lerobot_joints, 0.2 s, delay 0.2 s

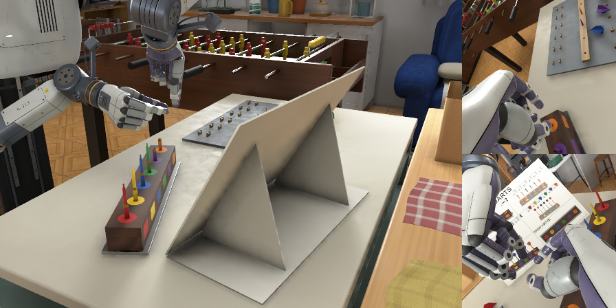R joints -5 -1 -57 122 -55 -59 123, 422 110 161, 62 74 -27, 76 -64 0, 8, tips 15 30 125, 16 63 125, 6 43 74, -10 40 66, -22 39 59. L joints 103 22 -109 97 114 -109 -157, 443 135 182, 0 0 -100, 65 -76 0, 11, tips 15 -29 124, 15 -65 125, 6 -43 74, -10 -40 66, -21 -39 59. Torso joints 656. Base. Camera 1122 -506 448, -58 71 -40, 77 63 0
{"right_j1.pos": -5.3, "right_j2.pos": -1.2, "right_j3.pos": -56.5, "right_j4.pos": 122.1, "right_j5.pos": -55.3, "right_j6.pos": -58.6, "right_j7.pos": 122.8, "right_grip.pos": 8, "right_thumb_x.pos": 14.7, "right_thumb_y.pos": 30.5, "right_thumb_z.pos": 124.5, "right_index_x.pos": 15.6, "right_index_y.pos": 62.8, "right_index_z.pos": 125.3, "right_middle_x.pos": 6.2, "right_middle_y.pos": 43.4, "right_middle_z.pos": 74.1, "right_ring_x.pos": -9.7, "right_ring_y.pos": 40.0, "right_ring_z.pos": 65.8, "right_little_x.pos": -21.7, "right_little_y.pos": 39.4, "right_little_z.pos": 59.1, "left_j1.pos": 102.6, "left_j2.pos": 21.6, "left_j3.pos": -109.4, "left_j4.pos": 97.5, "left_j5.pos": 114.4, "left_j6.pos": -108.6, "left_j7.pos": -156.8, "left_grip.pos": 11, "left_thumb_x.pos": 15.1, "left_thumb_y.pos": -28.7, "left_thumb_z.pos": 124.3, "left_index_x.pos": 15.3, "left_index_y.pos": -65.1, "left_index_z.pos": 125.4, "left_middle_x.pos": 6.1, "left_middle_y.pos": -43.4, "left_middle_z.pos": 74.3, "left_ring_x.pos": -9.8, "left_ring_y.pos": -39.9, "left_ring_z.pos": 65.9, "left_little_x.pos": -21.2, "left_little_y.pos": -39.4, "left_little_z.pos": 59.5, "t1.pos": 656.5, "forward.pos": 0.0, "left.pos": 0.0, "turn_left.pos": 0.0}

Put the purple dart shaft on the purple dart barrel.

{"right_j1.pos": -5.3, "right_j2.pos": -1.0, "right_j3.pos": -56.3, "right_j4.pos": 122.2, "right_j5.pos": -55.1, "right_j6.pos": -58.5, "right_j7.pos": 122.9, "right_grip.pos": 8, "right_thumb_x.pos": 14.8, "right_thumb_y.pos": 29.8, "right_thumb_z.pos": 124.5, "right_index_x.pos": 14.8, "right_index_y.pos": 63.2, "right_index_z.pos": 126.0, "right_middle_x.pos": 6.0, "right_middle_y.pos": 43.6, "right_middle_z.pos": 73.9, "right_ring_x.pos": -9.7, "right_ring_y.pos": 40.0, "right_ring_z.pos": 65.5, "right_little_x.pos": -21.6, "right_little_y.pos": 39.3, "right_little_z.pos": 59.2, "left_j1.pos": 102.5, "left_j2.pos": 21.2, "left_j3.pos": -109.4, "left_j4.pos": 97.0, "left_j5.pos": 114.5, "left_j6.pos": -108.7, "left_j7.pos": -156.8, "left_grip.pos": 11, "left_thumb_x.pos": 14.9, "left_thumb_y.pos": -28.0, "left_thumb_z.pos": 124.4, "left_index_x.pos": 14.9, "left_index_y.pos": -65.3, "left_index_z.pos": 125.3, "left_middle_x.pos": 5.8, "left_middle_y.pos": -43.5, "left_middle_z.pos": 74.1, "left_ring_x.pos": -9.9, "left_ring_y.pos": -39.9, "left_ring_z.pos": 66.0, "left_little_x.pos": -21.1, "left_little_y.pos": -39.7, "left_little_z.pos": 58.7, "t1.pos": 656.5, "forward.pos": -19.8, "left.pos": 97.8, "turn_left.pos": 0.0}
